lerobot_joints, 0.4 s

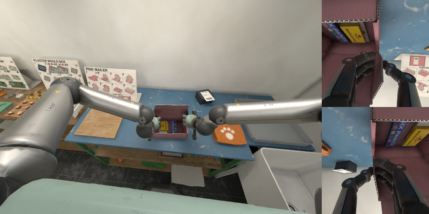R joints 92 40 -119 125 -43 -53 56, 546 -122 968, 67 13 -73, -19 98 0, 0, tips 0 -10 144, 23 5 146, 0 6 146, -23 8 147. L joints 84 27 -112 121 -73 -63 91, 526 98 948, 71 -2 -71, 4 100 1, 13, tips 0 22 144, 23 -7 144, 0 -8 145, -23 -12 145. Torso joints 815. Base. Head 6 49. Camera 133 8 1539, 65 7 -76, 10 -99 0
{"right_j1.pos": 92.2, "right_j2.pos": 40.2, "right_j3.pos": -118.6, "right_j4.pos": 124.6, "right_j5.pos": -43.1, "right_j6.pos": -53.1, "right_j7.pos": 56.2, "right_grip.pos": 0, "right_thumb_x.pos": 0.0, "right_thumb_y.pos": -9.8, "right_thumb_z.pos": 144.2, "right_index_x.pos": 23.0, "right_index_y.pos": 4.7, "right_index_z.pos": 145.8, "right_middle_x.pos": 0.0, "right_middle_y.pos": 6.3, "right_middle_z.pos": 146.1, "right_ring_x.pos": -23.0, "right_ring_y.pos": 7.7, "right_ring_z.pos": 146.6, "left_j1.pos": 83.6, "left_j2.pos": 26.8, "left_j3.pos": -111.6, "left_j4.pos": 121.1, "left_j5.pos": -72.8, "left_j6.pos": -62.5, "left_j7.pos": 91.2, "left_grip.pos": 10, "left_thumb_x.pos": 0.0, "left_thumb_y.pos": 22.4, "left_thumb_z.pos": 143.8, "left_index_x.pos": 23.0, "left_index_y.pos": -6.6, "left_index_z.pos": 144.3, "left_middle_x.pos": 0.0, "left_middle_y.pos": -8.3, "left_middle_z.pos": 145.2, "left_ring_x.pos": -23.0, "left_ring_y.pos": -11.8, "left_ring_z.pos": 145.5, "t1.pos": 815.4, "forward.pos": 0.0, "left.pos": 0.0, "turn_left.pos": 0.0, "pan.pos": 6.0, "tilt.pos": 48.9}

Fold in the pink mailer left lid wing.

{"right_j1.pos": 91.8, "right_j2.pos": 37.1, "right_j3.pos": -116.0, "right_j4.pos": 123.5, "right_j5.pos": -51.5, "right_j6.pos": -53.3, "right_j7.pos": 66.3, "right_grip.pos": 0, "right_thumb_x.pos": 0.0, "right_thumb_y.pos": 0.7, "right_thumb_z.pos": 139.1, "right_index_x.pos": 23.0, "right_index_y.pos": 0.7, "right_index_z.pos": 143.7, "right_middle_x.pos": 0.0, "right_middle_y.pos": 0.8, "right_middle_z.pos": 144.0, "right_ring_x.pos": -23.0, "right_ring_y.pos": 0.8, "right_ring_z.pos": 143.3, "left_j1.pos": 88.0, "left_j2.pos": 23.6, "left_j3.pos": -111.0, "left_j4.pos": 121.0, "left_j5.pos": -78.5, "left_j6.pos": -55.5, "left_j7.pos": 98.9, "left_grip.pos": 8, "left_thumb_x.pos": 0.0, "left_thumb_y.pos": 19.1, "left_thumb_z.pos": 143.9, "left_index_x.pos": 23.0, "left_index_y.pos": -6.0, "left_index_z.pos": 144.3, "left_middle_x.pos": 0.0, "left_middle_y.pos": -7.9, "left_middle_z.pos": 145.3, "left_ring_x.pos": -23.0, "left_ring_y.pos": -11.9, "left_ring_z.pos": 145.4, "t1.pos": 814.9, "forward.pos": 0.0, "left.pos": 0.0, "turn_left.pos": 0.0, "pan.pos": 6.1, "tilt.pos": 48.9}
